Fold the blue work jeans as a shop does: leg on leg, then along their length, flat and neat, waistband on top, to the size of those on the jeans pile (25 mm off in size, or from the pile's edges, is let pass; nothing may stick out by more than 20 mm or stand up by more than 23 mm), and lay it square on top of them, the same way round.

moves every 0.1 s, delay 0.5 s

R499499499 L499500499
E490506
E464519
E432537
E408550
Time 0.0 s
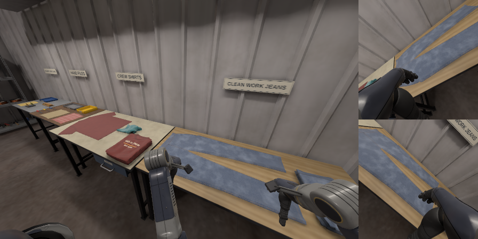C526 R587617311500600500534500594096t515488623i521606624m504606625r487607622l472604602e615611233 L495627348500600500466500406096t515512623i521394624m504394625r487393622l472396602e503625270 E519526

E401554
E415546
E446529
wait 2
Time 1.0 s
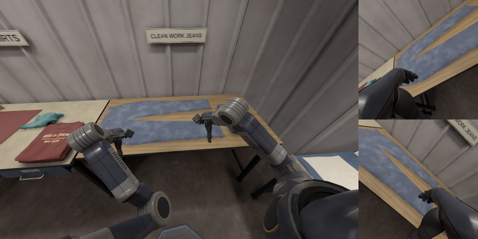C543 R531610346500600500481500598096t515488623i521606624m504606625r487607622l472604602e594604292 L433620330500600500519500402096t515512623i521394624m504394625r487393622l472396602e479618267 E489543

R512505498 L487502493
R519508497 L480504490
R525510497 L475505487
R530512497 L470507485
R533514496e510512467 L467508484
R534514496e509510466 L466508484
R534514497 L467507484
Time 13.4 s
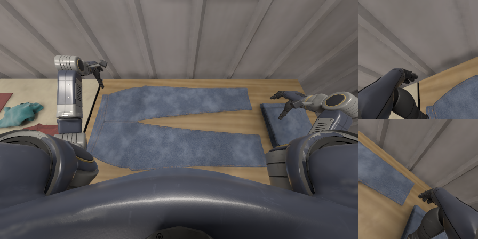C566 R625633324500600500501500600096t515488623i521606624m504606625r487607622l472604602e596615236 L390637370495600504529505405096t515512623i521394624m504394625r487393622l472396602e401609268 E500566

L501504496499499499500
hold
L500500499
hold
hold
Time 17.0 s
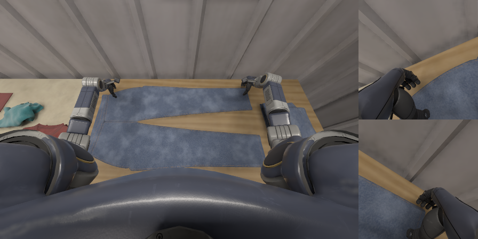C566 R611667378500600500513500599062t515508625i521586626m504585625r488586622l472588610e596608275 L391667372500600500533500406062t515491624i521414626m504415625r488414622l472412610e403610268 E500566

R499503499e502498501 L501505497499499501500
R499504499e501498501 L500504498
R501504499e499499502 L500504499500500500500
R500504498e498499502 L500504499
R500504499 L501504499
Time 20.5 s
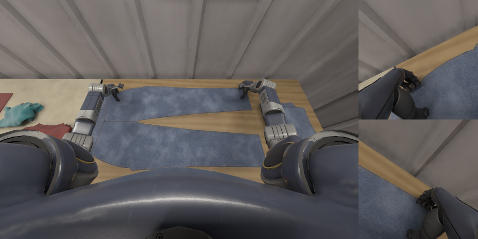C566 R611675378500600501513499599063t515508624i521586626m504585625r488586622l472588610e594608277 L391676371500600500534500406055t515488625i521419626m504419625r488423622l472421610e405612270 E500566

R499503497 L500503497t501480497i500509499m500505499
R499503496i500496500m500495500r500495500l500497499 Lt502468493i500515497m500509498r500501500l501501500
R499503496t500504500i500495500m500495500r500495500l500497499 L500503497t503465491i500517497m500510498r500503500l501503500
R499503496t500504500m500495500r500495500l500496500 L501502497t502473492i500514497m500510499r500506500l500507500
R499503495t500504500i500495500m500495500r500495500l500494500 L501501497t501485495i500512498m500509500r500508500l500509500
R500503495500500500500t500504500i500495500m500495500r500495500l500494500 L501502496i499511498m500508500r500508500l500508500
R500502495t500505500i500494500m500495500r500495500l500495500 L501503496t501491497i499511497m500508499r500507500l500507500
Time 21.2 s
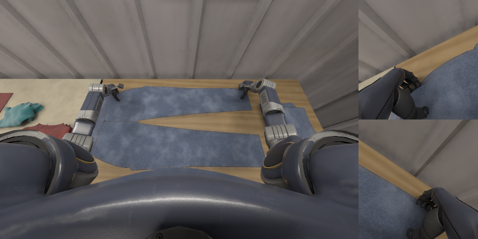C566 R611675377500600500513500599057t515510625i521582626m504582625r488581622l473584609e594609277 L392676371500600499534500406034t516475623i521428624m504425624r488424622l472422610e405612269 E500566

R500502495t500505500i500494500m500496500r500495500l500495500 L501503496t501489496i499512497m500507499r500506500l500506500
R500503496t500505500i500494500m500496500r500495500l500495500 L501503495t502488495i500513496m500507499r500505500l500505500
R499503496t500505500i500494500m500496501r500495500l500495500 L501504495t502488495i500514496r500505500l500504500
R499503496t500505500i500493500m500496501r500495500l500495500 L501504495t502487494i500515495m500507498r500504500l500503500
R500503496t500505500i500493500m500495500r500495500l500495500 L501504495t502486494m500507498
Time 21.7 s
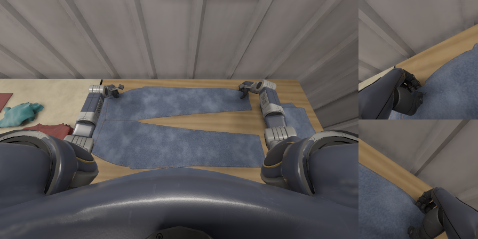C566 R611675376500600500513500599045t515515624i521575626m504574625r488573622l473576609e594610275 L392676370499600500534501406002t516454618i521438624m504437623r488435622l472434610e406613267 E500566

R500503496t500506500i500493500m500495500r500495500l500495500 L501505495i499516494m500508497r500503500l500502500
R500503496t500506500i500492499m500495500r500494500l500495500 L502505495t502485493
R499503496t500506500i500492499m500495500r500494500l500495500 L502505495i499517494m500508497l500502500
R499502496t500507499i500493499m500495500r500494500l500495500 L502505495r500502499
R500502496t500507500i500494500m500495500r500494500l500495500 L502505494
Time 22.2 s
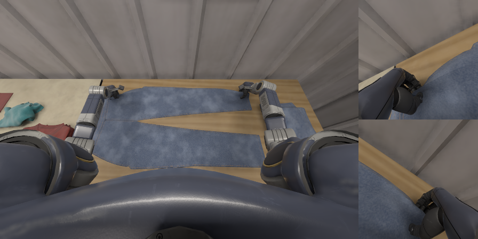C566 R611675374500600500513500599032t515520625i521567626m504567625r488565622l472567609e594610273 L392676369499600501534501406000t517454619i521438625m504439624r488441622l472440610e406614266 E500566

R500502496t500507500i500494500m500495500r500494500l500495500 L502505494i499518494m501508497
R500502496t500506500i500494500m500495500r500494500l500495500 L501505494t502484493
R500503496t500508499i500493499m500495500r500494500l500495500 L501505494m501509497
R500502496t500508499i500493498m500495500r500495499l500495500 L501505494t502483492i499519493r500502500l500501500
Rt500508499m500495500l501495500 Lm500510496l500502500
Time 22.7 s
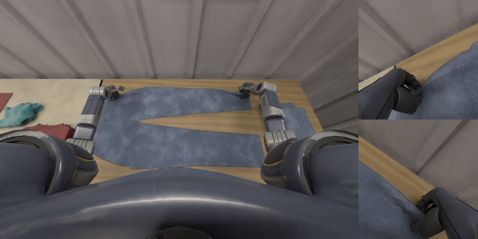C566 R610675373500600500513500599016t515527625i521557626m504559625r488556622l472559609e594611272 L393676368499600501534501406000t517453619i521438625m504440625r488443622l472442610e406614265 E500566

R500502498t500502500m500495500l501496500 Lt502483491i500520493r500503500
Rt500504500i499498500m500497500r500499500
R500503498t501515495i499492497m500497498 Lt502482491
Rt502528490i498485494m500494496
Rt504537483i498480491m501490495 L502505497m501510496
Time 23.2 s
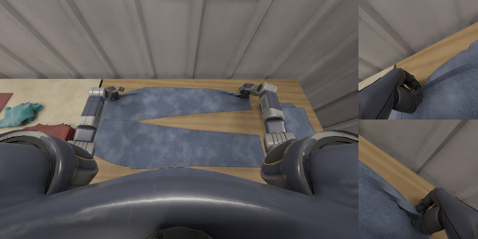C566 R610675372500600500513500599003t515533625i522551626m504551626r487548622l472551609e594612270 L393676367499600501534501406000t516453620i520438626m504441625r487444622l472443610e407615263 E500566

Rm501490495
Ll500501500
hold
hold
R500499498 L502502496
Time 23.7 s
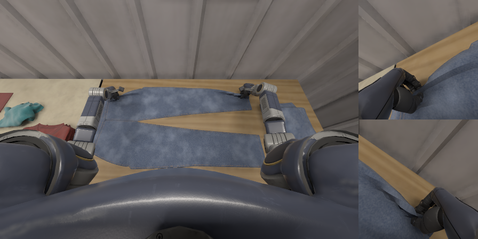C566 R610675372500600500513500599001t515534625i521550625m505550626r487547622l473549609e594612270 L393676366499600501534501406000t517454620i522438626m504441625r487446622l472444610e407615263 E500566

R500494497 L502498495498502499500
R501489495 L502492494498503499500
R501484492 L500486493499503500500t501481490i498520492r500502499
R500481489 L500483491500503500500
R501480488 L500482490500503499500
R501480488 L500483489500503500500r500501500
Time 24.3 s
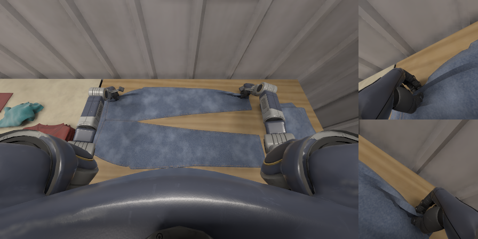C566 R610674370500600500512500599001t515534625i520550626m505550626r487547622l473549609e594612269 L393675365500600499532499405000t517454620i522439626m505441626r487446622l472445610e406615262 E500566

R501481487 L500484489500503500500
R501482486499499500500 L499485488
R501482485 L498485488500502500500
R501482485500499500500 L499485487500503500500e495498491
R501482485 L500485486500503500500
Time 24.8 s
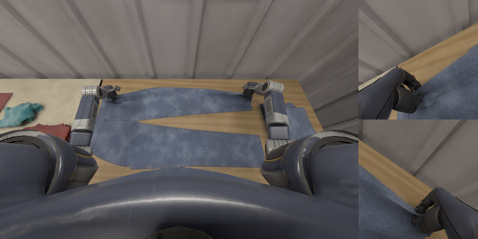C566 R610664366500600500513500599001t515534625i520550626m505550626r487547622l473549609e594614263 L394667361500600499527499404000t517454620i521439626m505442625r487447622l472445610e405615257 E500566

R501482484500499500500e503500490 L499486486500503500500
R502483484 L499487487500503500500
R502484484500499500500 L499487486500503500500
R501484483501499500500 L499487486500503500500
R501484482502499500500 L499487485501503500500
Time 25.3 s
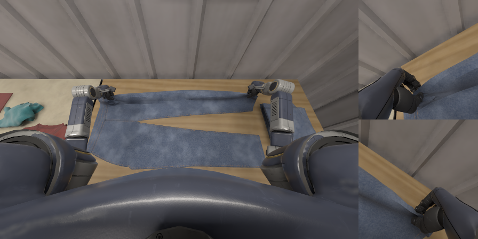C566 R610655358500600500511500599001t515534625i520550626m505550626r487547622l473549609e594616257 L393659354500600499523499403000t517454620i521439626m505442625r487447622l472445610e404616251 E500566

R501485482502499500500 L499488485502504500500
R502486483502499499500 L499489486502504500500
R502488484 L499490487502503500500
R502491487501500500500 L500493489502502500500
R501494491 L500495492
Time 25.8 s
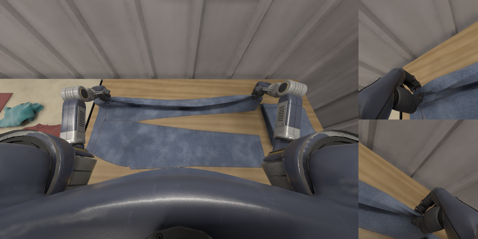C566 R610646349500600502510498600001t515534625i520550626m505550626r487547622l473549609e593618250 L393652347500600500517500401000t517454620i521439626m505442625r487447622l472445610e405617245 E500566

R501497495501499500500 L499497496500501500500
hold
hold
L500499499
hold
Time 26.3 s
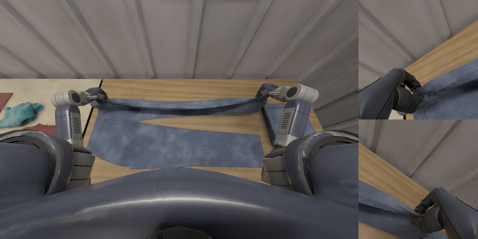C566 R610641342501600504509496599001t515534625i520550626m505551626r487547622l473549609e589620245 L393647341500600504512504401000t517454620i521438626m505442625r487447622l472445610e408618240 E500566

hold
hold
hold
hold
hold
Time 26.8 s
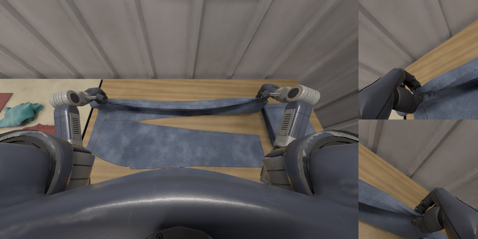C566 R610641342500600505508495600001t515534625i520550626m505551626r487547622l473549609e589620245 L393647341500600503511504401000t517454620i521438626m505442625r487447622l472445610e408618240 E500566

hold
hold
hold
hold
hold
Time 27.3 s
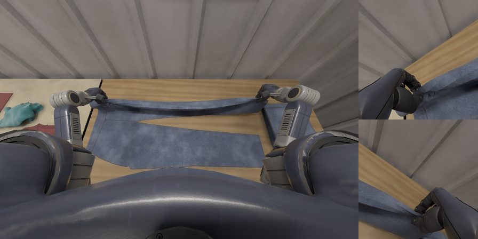C566 R610641342500600505508495600001t515534625i520550626m505551626r487547622l473549609e589620245 L393647341500600504511504401000t517454620i521438626m505442625r487447622l472445610e408618240 E500566

hold
hold
hold
hold
R502497498 L499498498501500500500
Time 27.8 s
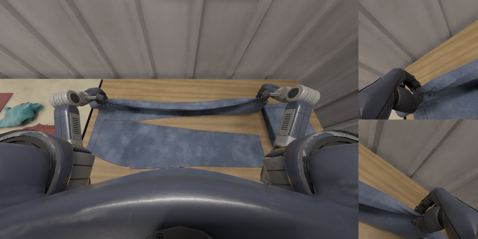C566 R610641342500600505508495600001t515534625i520550626m505551626r487547622l473549609e589620245 L393647341500600504511504401000t517454620i521438626m505442625r487447622l472445610e408618240 E500566

R503494497501500500500t504536483 L499497497
R503492496502500499500 L498496497502501500500
R503490494503499499500 L497495496503502500500
R504489493503499500500e502499494 L497494495503502501500
R505488493503500500500 L497493495503501501500
R505488493503499500500 L497493495504501500500
R505488493503499499500 L497494495504502500500
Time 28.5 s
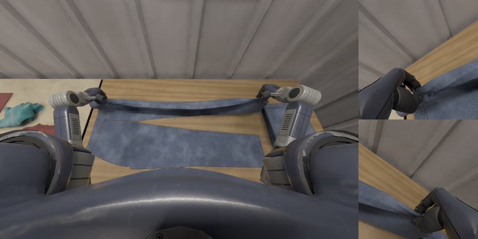C566 R611640341500600506508494600001t515534625i520550626m505551626r487547622l473549609e589621244 L393647341500600505511505401000t517454620i521438626m505442625r487447622l472445610e408618239 E500566

R505488493503499499500 L496494495503502500500
R505489493503500500500 L496494496503501500500
R505492495502500500500 L496495496e507504500
R505494496 L496497497501500501500e508504502
R505496498501500499500 L497498498501501501500e504502501
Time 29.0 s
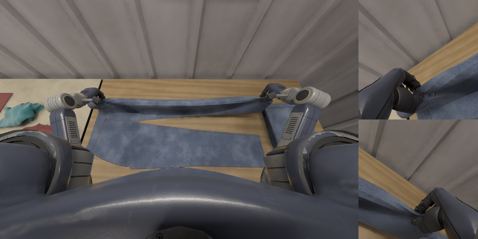C566 R612634338501599511506489599001t515535625i520551626m505551626r487547622l473549609e588621241 L392644339499599511507511401000t518454620i521438626m505442625r487447622l472445610e411619236 E500566

hold
hold
L497499498500499500500
R504498498
hold
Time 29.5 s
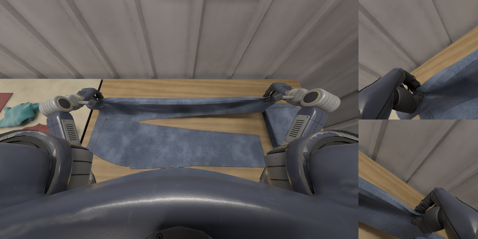C566 R612630336500599514505486599001t515535625i520551626m505551626r487547622l473549609e588621240 L391642338500599515504515401000t518454620i521438626m505442625r487447622l472445610e413621236 E500566

hold
hold
hold
hold
hold
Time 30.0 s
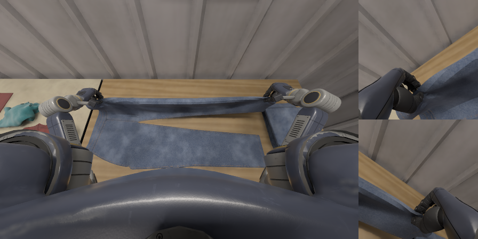C566 R612630336500599514505486599001t515535625i520551626m505551626r487547622l473549609e588621240 L391642338500599515504515401000t518454620i521438626m505442625r487447622l472445610e414621236 E500566

hold
hold
hold
hold
hold
B498500500
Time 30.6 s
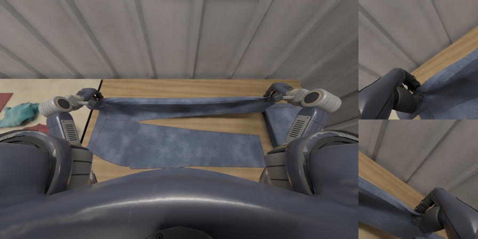C566 R612630336500599514505486599001t515535625i520551626m505551626r487547622l473549609e588621240 L391642338500599515504515401000t518454620i521438626m505442625r487447622l472445610e414621236 E500566

B490500500
B475500500
B460500500
B452500500
B452500500
B458500500
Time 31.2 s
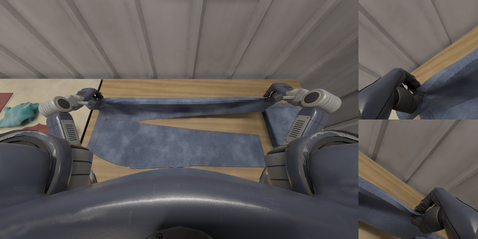C566 R612630335500599514505486599001t515535625i520551626m505551626r487547622l473549609e588621239 L391642337500599515504515401000t518454620i521438626m505442625r487447622l472445610e414621234 E500566

B471500500
B488500500
hold
hold
hold
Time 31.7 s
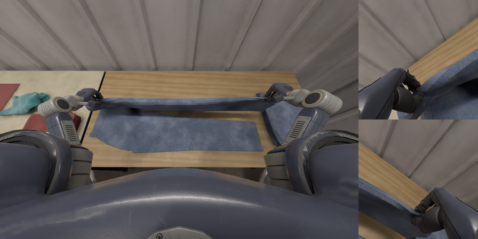C565 R612629336500599515506485599001t515535625i520551626m505551626r487547622l473549609e588621243 L391641339500599516504516401000t518454620i521438626m505442625r487447622l472445610e414621238 E500566

hold
hold
hold
hold
hold
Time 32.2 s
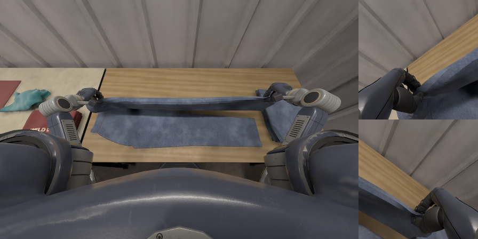C566 R612631335500599514505486599001t515535625i520551626m505551626r487547622l473549609e588621239 L391642337500599515504515401000t518454620i521438626m505442625r487447622l472445610e413621234 E500566

hold
R500499498500500500500 L500499498500500500500
hold
L499499498
hold
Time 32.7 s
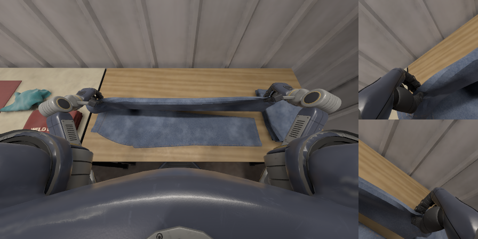C566 R612630336500599514505486599001t515535625i520551626m505551626r487547622l473549609e588621240 L391642338500599515504515401000t518454620i521438626m505442625r487447622l472445610e414621236 E500566

hold
hold
hold
hold
hold
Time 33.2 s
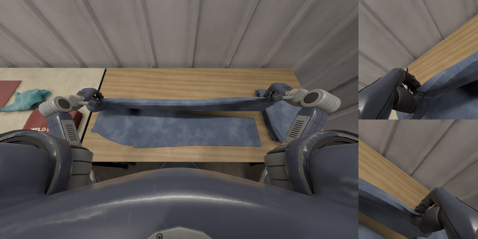C566 R612630335500599514505486599001t515535625i520551626m505551626r487547622l473549609e587621240 L391642338500599515504515401000t518454620i521438626m505442625r487447622l472445610e414621236 E500566

hold
hold
hold
hold
hold
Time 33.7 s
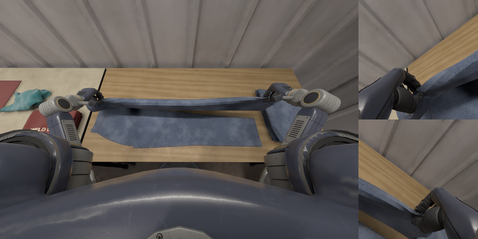C566 R612630335500599514505486599001t515535625i520551626m505551626r487547622l473549609e587621240 L391642338500599515504515401000t518454620i521438626m505442625r487447622l472445610e414621236 E500566

hold
hold
hold
hold
hold
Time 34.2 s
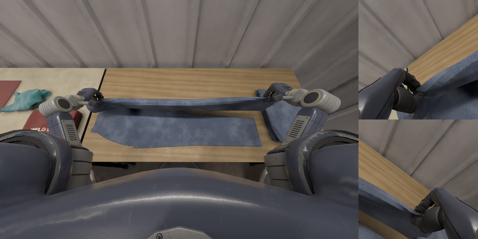C566 R612630335500599514505486599001t515535625i520551626m505551626r487547622l473549609e587621240 L391642338500599515504515401000t518454620i521438626m505442625r487447622l472445610e414621236 E500566

R503499501 L499499500 B499500500
R503499502 L499499502 B497500500
R502498503 L498499503 B495500500
R502498505 L498499504 B494500500
R503499507 L498499506 B492500500
R503499509 L498499508 B491500500
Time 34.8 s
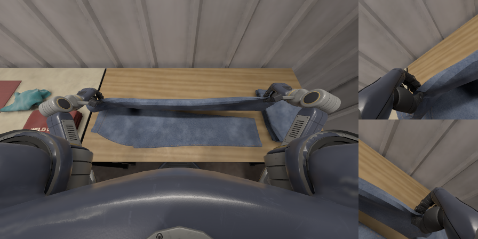C566 R612630335500599514505486599001t515535625i520551626m505551626r487547622l473549609e588621240 L391642338500599515504515401000t518454620i521438626m505442625r487447622l472445610e414621236 E500566

R503498510 L498499509 B490500500
R502498511 L498499511 B488500500
R502499512 L498499512 B487500500
R503498513 L498498512 B486500500
R503498514 L498499513 B485500500
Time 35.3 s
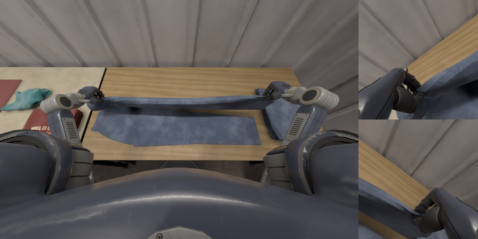C566 R612631339500599514505486599001t515535625i520551626m505551626r487547622l473549609e590620242 L392642341500599515504515401000t518454620i521438626m505442625r487447622l472445610e411620237 E500566

R503498515 L498499514m500510496 B485500500
R503498516 L499499515 B485500500
R502499516 L498499516 B484500500
R502499516 L498499515 B484500500
R503498515 L498498514t501480490 B484500500
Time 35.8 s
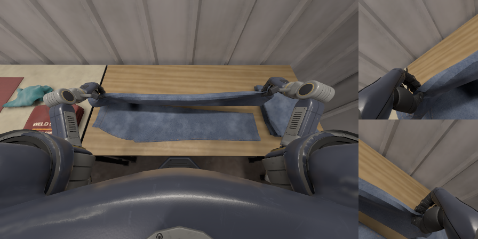C566 R612630346500599514505486599001t515535625i520551626m505551626r487547622l473549609e594617246 L391642348500599515504515401000t518454620i521438626m505442625r487447622l472445610e406617242 E500566

R503497515e509491511 L498498514e491492512 B485500500
R502498514e508492510 L498499514i499521492e491492512 B485500500
R502498514e506493511 L498499513m500510495r500501500l500501500 B486500500
R502499513 L498499512 B487500500
R503498512 L498499511 B488500500
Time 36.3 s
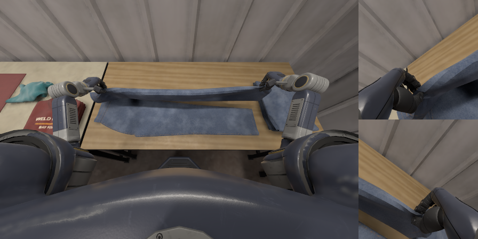C566 R612630355500599514505486599001t515535625i520551626m505551626r487547622l473549609e598614253 L392642358500599515504515401000t518454620i521438626m504442626r487447622l472445610e402614250 E500566

R503498511 L499499510 B489500500
R503498509 L499498509 B491500500
R503498507 L498499507 B492500500
R502498507 L498499506 B493500500
R502498505 L498499504 B495500500
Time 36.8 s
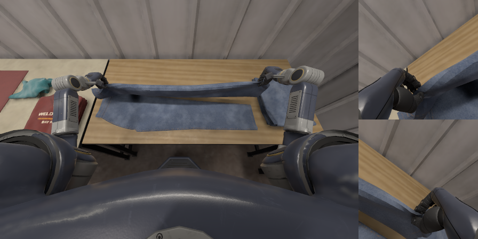C566 R612631362500599514505486599001t515535625i520551626m505551626r487547622l473549609e600611258 L392642365500599515504515401000t518454620i522438626m503443626r487448622l472446610e399611256 E500566

R503498502 B497500500
R503498501 L498499500
hold
hold
hold
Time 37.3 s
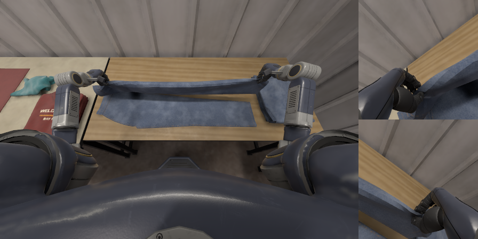C566 R612630367500599514505486599001t515535625i520551626m505551626r487547622l473549609e601609262 L392642370500599515504515401000t518454620i522438626m503443626r487448622l472446610e398609260 E500566

hold
R500499498500500500500 L500499498500500500500
hold
R501499499
R502501498502500499500 L499501497502500500500
